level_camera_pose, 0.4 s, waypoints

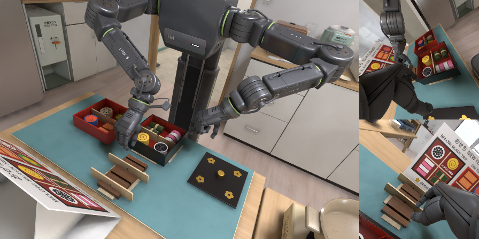R -76 471 474, 4 100 -4, -49 -1 -87, 5, tips 13 27 105, 13 52 105, 6 36 62, -8 34 56, -18 33 50. L 142 410 503, 0 100 0, 100 0 -7, 37, tips 13 -5 105, 12 -73 105, 5 -36 62, -8 -34 55, -18 -33 50. Base. Camera 1281, 10 59 80, 99 -17 0
R481618368504600496451499413005t500500500i500500500m500500500r500500500l500500500 L536603376500600500600500493037t500500500i500500500m500500500r500500500l500500500 B500500500

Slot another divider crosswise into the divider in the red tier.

R477622361500600500452500412005l500500499
